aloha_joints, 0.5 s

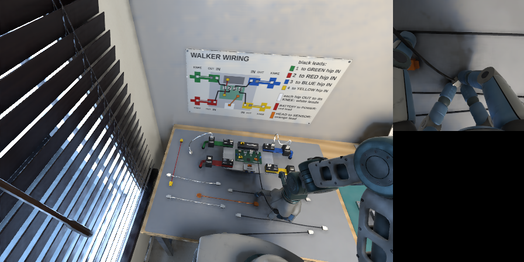R joints 87 -103 32 134 0 14 145, 330 -93 19, 0 0 -100, -64 -77 0, 92, tips 0 -94 157, 12 0 159, 0 18 158, -18 0 159. Torso joints 579. Base. Camera 16 178 806, 65 13 -75, 19 -98 0
[1.519, -1.794, 0.567, 2.340, 0.003, 0.238, 2.533, 0.58, 0.000, -0.094, 0.157, 0.012, 0.000, 0.159, 0.000, 0.018, 0.158, -0.018, 0.000, 0.159, 0.579, 0.000, 0.000, 0.000]

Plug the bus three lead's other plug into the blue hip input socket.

[1.520, -1.798, 0.544, 2.350, 0.007, 0.245, 2.538, 0.57, 0.000, -0.094, 0.158, 0.007, 0.000, 0.157, 0.000, 0.018, 0.157, -0.013, 0.000, 0.157, 0.578, 0.000, 0.000, 0.000]
